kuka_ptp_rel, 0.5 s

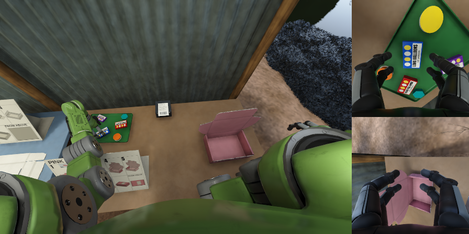R joints 82 -26 79 78 149 146 -123, 247 -576 322, 47 -17 -87, -88 0 -47, 43, tips 18 -30 146, 18 30 147, -18 30 147, -18 -29 147. L joints 30 23 33 29 148 104 -34, 538 460 68, 0 0 -100, 88 47 0, 79, tips 18 47 146, 18 -48 147, -18 -47 147, -18 47 147. Torso joints 791. Base. Camera 100 -10 842, 52 -7 -85, -14 -99 0

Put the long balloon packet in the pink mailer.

R: PTP_REL {A1 0.16, A2 0.01, A3 0.01, A4 -0.06, A5 0.07, A6 0.04, A7 -0.14}
R: GRIP(43.5)
L: PTP_REL {A1 -0.08, A2 7.42, A3 -11.52, A4 -3.64, A5 4.81, A6 -10.51, A7 5.02}
L: GRIP(79.7)
